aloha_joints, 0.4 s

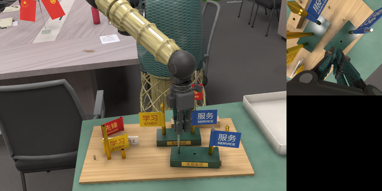R joints 121 8 45 74 -46 -67 -67, 871 27 154, 1 -1 -100, 93 36 0, 6. Torso joints 558. Base. Camera 1744 -5 765, -87 -9 -48, -6 99 -8
[2.115, 0.136, 0.788, 1.297, -0.810, -1.165, -1.164, 0.06, 0.558, 0.000, 0.000, 0.000]

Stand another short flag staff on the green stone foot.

[2.115, 0.135, 0.788, 1.297, -0.810, -1.165, -1.164, 0.26, 0.558, 0.000, 0.000, 0.000]
